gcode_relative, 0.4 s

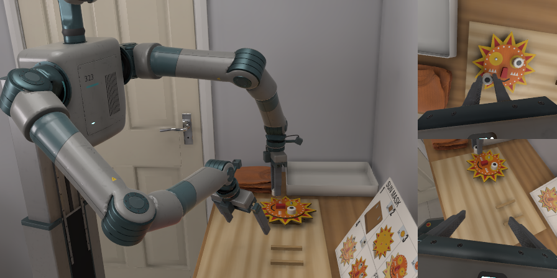R 532 110 126, 13 49 -86, 97 -25 0, 128. L 529 448 85, 0 0 -100, 52 -85 0, 31. Base. Camera 968 -1095 861, -39 86 -33, 92 40 -5

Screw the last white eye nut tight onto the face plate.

T1 G91 G1 X-0.1 Y-0.4 Z0.1
T2 G91 G1 X44.6 Y-2.6 Z-11.0 A0.3 B0.2 C22.1 S22.9
